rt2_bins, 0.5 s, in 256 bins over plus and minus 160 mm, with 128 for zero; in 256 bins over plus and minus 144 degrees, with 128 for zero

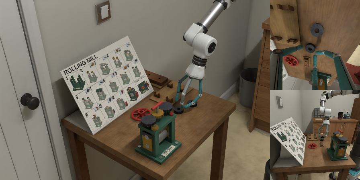R 430 -211 44, 25 24 -94, -69 73 0, 36, tips 0 -57 200, 8 4 199, -8 4 199. Base. Camera 198 1083 972, 28 -79 -54, -95 -30 -6

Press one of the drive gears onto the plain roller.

0 133 129 117 128 128 128 202 128 128 128 128 128 128 128 128 128 128 128 128
